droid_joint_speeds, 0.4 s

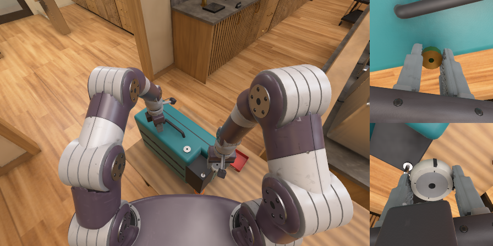R joints -13 7 33 127 4 13 9, 294 -132 372, -1 1 -100, 0 -100 -1, 55. L joints -8 34 23 86 0 38 122, 489 128 368, 0 0 -100, -92 -40 0, 26. Torso joints 873. Base. Camera 16 1 1040, 60 0 -80, 0 -100 0

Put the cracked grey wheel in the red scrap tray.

[0.84, 0.22, 0.00, -0.26, -0.02, 0.04, -0.82, 0.52, 0.00, 0.00, 0.00, 0.00, 0.00, 0.00, 0.00, 1.00, 0.000, 0.000, 0.000, 0.000]
